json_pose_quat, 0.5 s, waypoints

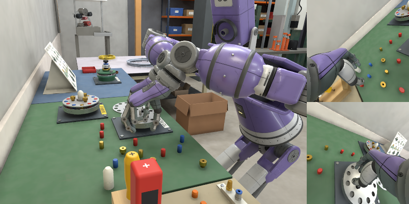R 497 -22 96, 0 0 -100, 82 -57 0, 31, tips 15 24 124, 24 70 125, 6 69 125, -10 41 62. L 554 243 153, 0 0 -100, -98 19 0, 39, tips 15 -19 124, 24 -74 125, 6 -74 126, -10 -40 66. Base. Camera 702 799 436, -28 -90 -34, -96 29 2
{"right": {"position": [0.497, -0.022, 0.096], "rotation": [0.002, 0.885, 0.465, 0.001], "gripper": 0.031, "thumb": [0.015, 0.024, 0.124], "index": [0.024, 0.070, 0.125], "middle": [0.006, 0.069, 0.125], "ring": [-0.010, 0.041, 0.062]}, "left": {"position": [0.554, 0.243, 0.153], "rotation": [0.001, -0.635, 0.773, -0.002], "gripper": 0.039, "thumb": [0.015, -0.019, 0.124], "index": [0.024, -0.074, 0.125], "middle": [0.006, -0.074, 0.126], "ring": [-0.010, -0.040, 0.066]}, "base": [0.000, 0.000, 0.000]}

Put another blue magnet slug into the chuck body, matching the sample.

{"right": {"position": [0.410, 0.061, 0.075], "rotation": [0.000, 0.841, 0.541, -0.003], "gripper": 0.032, "middle": [0.006, 0.070, 0.125], "ring": [-0.010, 0.040, 0.065]}, "left": {"gripper": 0.029, "thumb": [0.015, -0.028, 0.123], "index": [0.024, -0.069, 0.125], "middle": [0.006, -0.069, 0.124], "ring": [-0.010, -0.040, 0.064]}}
